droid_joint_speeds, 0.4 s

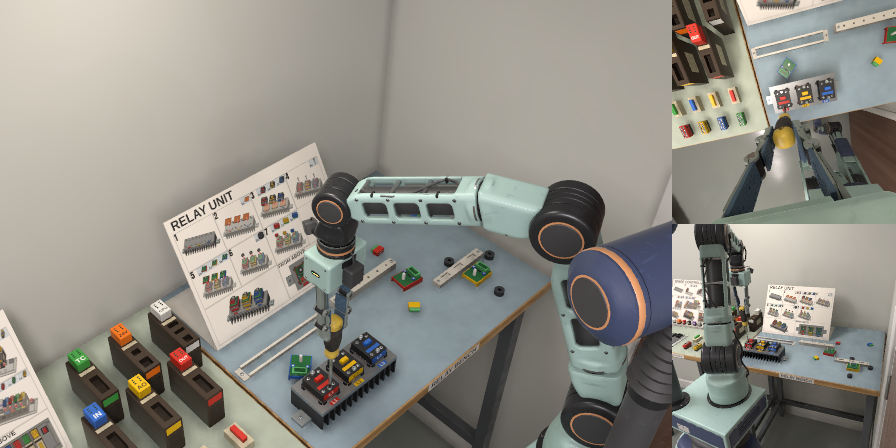R joints -27 15 2 94 0 72 20, 440 224 269, -1 0 -100, 15 -99 0, 31. Torso joints 366. Base. Camera -337 883 1382, 58 -49 -65, -62 -78 4

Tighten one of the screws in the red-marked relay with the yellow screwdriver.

[-0.01, 0.00, -0.01, 0.00, 0.00, 0.00, 0.12, 0.84, 0.000, 0.000, 0.000, 0.000]
